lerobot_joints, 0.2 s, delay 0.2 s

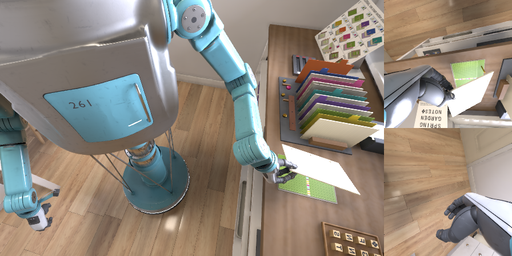R joints -23 18 7 80 2 -48 7, 145 -444 619, -51 -21 -84, 86 -24 -46, 40, tips 15 19 125, 21 74 125, 4 75 126. L joints 4 39 -16 115 -8 -96 -65, 385 471 921, 17 96 -20, -35 25 90, 0, tips 15 -41 123, 22 -53 125, 4 -55 124. Torso joints 379. Base. Camera 464 102 1464, -51 19 -84, 34 94 0
{"right_j1.pos": -22.9, "right_j2.pos": 18.3, "right_j3.pos": 7.1, "right_j4.pos": 80.4, "right_j5.pos": 1.8, "right_j6.pos": -48.2, "right_j7.pos": 6.8, "right_grip.pos": 42, "right_thumb_x.pos": 14.9, "right_thumb_y.pos": 19.4, "right_thumb_z.pos": 124.6, "right_index_x.pos": 21.1, "right_index_y.pos": 74.2, "right_index_z.pos": 125.3, "right_middle_x.pos": 4.1, "right_middle_y.pos": 74.5, "right_middle_z.pos": 125.6, "left_j1.pos": 4.2, "left_j2.pos": 38.6, "left_j3.pos": -16.2, "left_j4.pos": 114.7, "left_j5.pos": -8.0, "left_j6.pos": -95.6, "left_j7.pos": -65.3, "left_grip.pos": 0, "left_thumb_x.pos": 15.1, "left_thumb_y.pos": -41.3, "left_thumb_z.pos": 123.4, "left_index_x.pos": 21.5, "left_index_y.pos": -53.5, "left_index_z.pos": 124.7, "left_middle_x.pos": 4.4, "left_middle_y.pos": -54.5, "left_middle_z.pos": 124.5, "t1.pos": 378.5, "forward.pos": 0.0, "left.pos": 0.0, "turn_left.pos": 0.0}

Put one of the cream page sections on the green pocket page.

{"right_j1.pos": -23.0, "right_j2.pos": 18.3, "right_j3.pos": 7.1, "right_j4.pos": 80.5, "right_j5.pos": 1.8, "right_j6.pos": -48.2, "right_j7.pos": 6.8, "right_grip.pos": 42, "right_thumb_x.pos": 14.9, "right_thumb_y.pos": 18.8, "right_thumb_z.pos": 124.9, "right_index_x.pos": 21.1, "right_index_y.pos": 73.9, "right_index_z.pos": 126.0, "right_middle_x.pos": 4.2, "right_middle_y.pos": 74.7, "right_middle_z.pos": 125.6, "left_j1.pos": 15.3, "left_j2.pos": 27.9, "left_j3.pos": -30.4, "left_j4.pos": 88.7, "left_j5.pos": -19.7, "left_j6.pos": -92.6, "left_j7.pos": -64.3, "left_grip.pos": 0, "left_thumb_x.pos": 19.1, "left_thumb_y.pos": -67.4, "left_thumb_z.pos": 110.3, "left_index_x.pos": 19.9, "left_index_y.pos": -34.7, "left_index_z.pos": 115.2, "left_middle_x.pos": 4.5, "left_middle_y.pos": -43.7, "left_middle_z.pos": 118.8, "t1.pos": 378.5, "forward.pos": 0.0, "left.pos": 0.0, "turn_left.pos": 0.0}
